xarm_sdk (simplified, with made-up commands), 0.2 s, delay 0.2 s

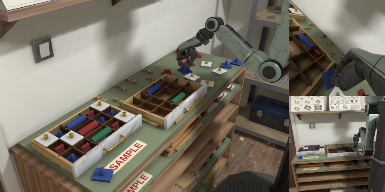R 504 -188 127, 0 -1 -100, 98 -18 0, 4, tips 20 40 148, 21 72 150, 8 53 77, -13 51 67. Base. Camera 392 1222 777, 20 -84 -51, -97 -23 -1
arm.set_servo_cartesian([503.6, -187.7, 126.7, 179.8, 0.4, 79.4])
arm.set_gripper_position(29)
arm.move_thumb(19.9, 39.9, 148.3)
arm.move_index(21.1, 72.3, 150.0)
arm.move_middle(8.5, 53.5, 76.5)
arm.move_ring(-13.3, 51.0, 67.3)
base.move(0.0, 0.0, 0.0)

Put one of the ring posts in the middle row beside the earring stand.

arm.set_servo_cartesian([527.4, -109.6, 125.7, 179.9, 0.3, 96.3])
arm.set_gripper_position(0)
arm.move_thumb(20.7, 47.0, 146.3)
arm.move_index(22.1, 65.3, 148.0)
arm.move_middle(8.4, 53.5, 76.4)
arm.move_ring(-13.3, 50.5, 68.1)
base.move(0.1, 0.0, 0.0)
